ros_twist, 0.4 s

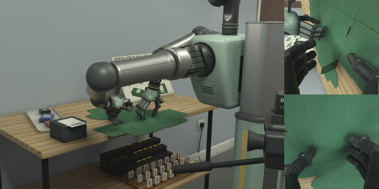R 514 -9 783, 23 4 -97, 12 99 7, 59, tips 0 -39 145, 23 37 146, 0 38 147, -23 38 147. L 460 201 839, 30 -81 -49, -10 49 -87, 59, tips 0 39 145, 23 -37 147, 0 -37 147, -23 -37 147. Base. Camera -769 1263 1302, 70 -67 -22, -69 -72 1

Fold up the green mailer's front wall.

right_twist: {linear: {x: 0.000, y: 0.000, z: 0.000}, angular: {x: 0.00, y: 0.00, z: 0.00}}
right_gripper: {position: 0.059}
right_thumb: {thumb_x: 0.000, thumb_y: 0.000, thumb_z: 0.000}
right_index: {index_x: 0.000, index_y: 0.000, index_z: 0.000}
right_middle: {middle_x: 0.000, middle_y: 0.000, middle_z: 0.000}
right_ring: {ring_x: 0.000, ring_y: 0.000, ring_z: 0.000}
left_twist: {linear: {x: -0.212, y: 0.023, z: -0.011}, angular: {x: -0.43, y: 0.03, z: 0.25}}
left_gripper: {position: 0.059}
left_thumb: {thumb_x: 0.000, thumb_y: 0.000, thumb_z: 0.000}
left_index: {index_x: 0.000, index_y: 0.000, index_z: 0.000}
left_middle: {middle_x: 0.000, middle_y: 0.000, middle_z: 0.000}
left_ring: {ring_x: 0.000, ring_y: 0.000, ring_z: 0.000}
cmd_vel: {linear: {x: 0.000, y: 0.000}, angular: {z: 0.000}}
